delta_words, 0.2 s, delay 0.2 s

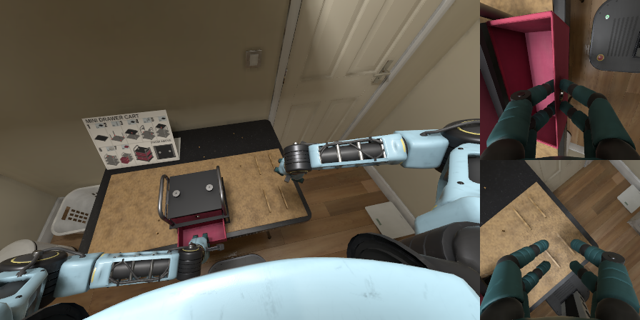R 195 539 323, 21 91 37, 88 0 -48, 30, tips 18 -23 131, 19 23 131, -19 23 131, -19 -23 131. L -151 729 94, -6 94 32, 17 33 -93, 0, tips 19 6 131, 19 -7 131, -19 -6 131, -19 7 130. Base. Camera 817, 0 82 58, 100 0 0

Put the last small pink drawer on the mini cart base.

R right 0t500500500i500500500m500500500r500500500 L left 8 down 7 away 40 tipaway 0t500484492i500526485m500524486r500478486 B500500500
